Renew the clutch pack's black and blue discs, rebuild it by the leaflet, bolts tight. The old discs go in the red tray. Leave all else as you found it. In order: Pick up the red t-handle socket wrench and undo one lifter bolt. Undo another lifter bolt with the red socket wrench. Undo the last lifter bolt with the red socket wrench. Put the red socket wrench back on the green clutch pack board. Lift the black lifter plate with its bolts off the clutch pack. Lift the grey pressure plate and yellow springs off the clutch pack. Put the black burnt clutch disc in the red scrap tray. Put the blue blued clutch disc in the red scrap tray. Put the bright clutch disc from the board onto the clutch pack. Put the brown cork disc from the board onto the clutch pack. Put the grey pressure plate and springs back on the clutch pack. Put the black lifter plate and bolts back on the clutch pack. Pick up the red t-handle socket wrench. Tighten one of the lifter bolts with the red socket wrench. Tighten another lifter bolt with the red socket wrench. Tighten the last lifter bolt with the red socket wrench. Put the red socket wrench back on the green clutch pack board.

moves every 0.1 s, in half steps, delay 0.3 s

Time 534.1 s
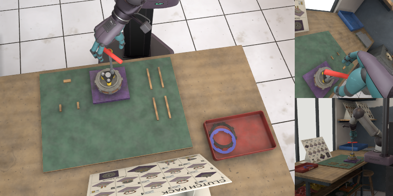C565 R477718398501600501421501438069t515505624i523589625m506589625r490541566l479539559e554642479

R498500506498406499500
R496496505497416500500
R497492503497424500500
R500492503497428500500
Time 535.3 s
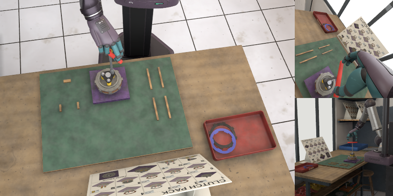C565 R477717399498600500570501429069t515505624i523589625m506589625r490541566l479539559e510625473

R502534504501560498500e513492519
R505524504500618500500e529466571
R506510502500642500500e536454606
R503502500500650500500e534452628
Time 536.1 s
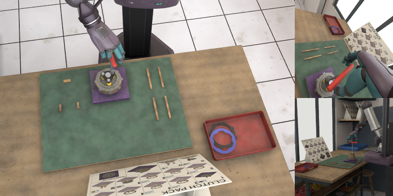C565 R477723399500600501566501425069t514505624i523589625m506589625r490541566l479539559e511626469

R498500496499604502500e601520522
R500498494497604503500e657548488
R500494494497606503500e690578466
R500492494497608503500e693604456
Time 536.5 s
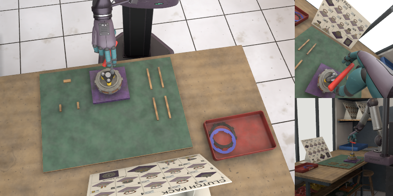C565 R477723399501600502503502400069t514505624i523589625m506589625r490541566l479539559e514622486

R498492496497610503500e676620449
R495494496497614503500e652636437
R491496498500620503500
R490498499500626503500
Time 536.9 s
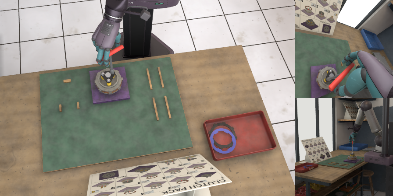C565 R478723398501600501447502416069t514505624i523589625m506589625r490541566l479539559e541632482

R490500499502636501500
R492502501502630501500
R493502502502594501500
hold
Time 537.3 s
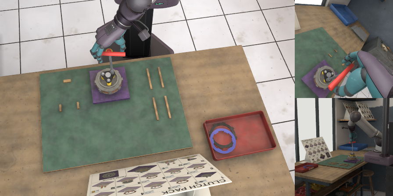C565 R477723397501600500406501466069t514505624i523589625m506589625r490541566l479539559e564656470

hold
hold
hold
R502492501498452499500i500499500m500499500
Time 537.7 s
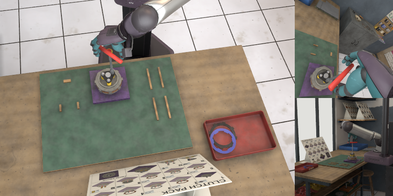C565 R476723397499600500403499523069t514505624i523589625m506589625r490541566l479539559e567673456

R502482501498406499500t501506500i500497500m500497500
R503476505498376499500t501513500i500494500m500494499r500500497l500500498
R502476507500370500500t501500500i501500500m499500500r500500501l500500501
R502482504499374502500t500495500i500502500m500502500r500500501l500500501e396334614
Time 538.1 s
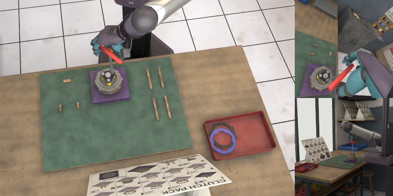C565 R476723397500600501402500520069t515505624i523589625m506589625r490541566l479539559e567672456

R502484504499380502500e362340606
R500486506499386502500e342362592
R500488506497388500500e325382578
R499494507498388499500e312404562
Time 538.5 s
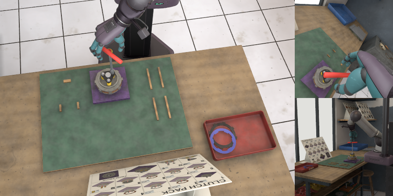C565 R477719397501600501412501452063t515509625i524587625m506587625r490540566l479539559e559648475

R499498507498390499500e301426550
R498498506497402500500
R496494505496414502500
R497492503496422502500
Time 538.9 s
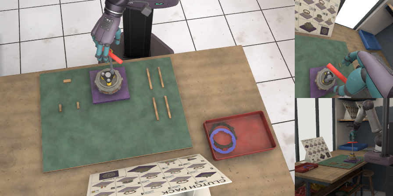C565 R478717398501600501459502409068t515505625i523588625m506588625r490541566l478539560e532627488

R499494504497422500500
R499498504498406499500e508516410
R496500505498386499500
R495500503498368499500
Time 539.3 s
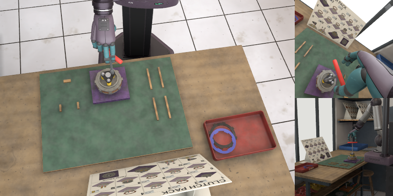C565 R477717399500600501509501400068t515505625i523588625m506588625r490541566l478539560e510621491

R495502503500358497500e480548356
R493508505501352496500
R492520506503352497500e470562371
R492528506503386497500
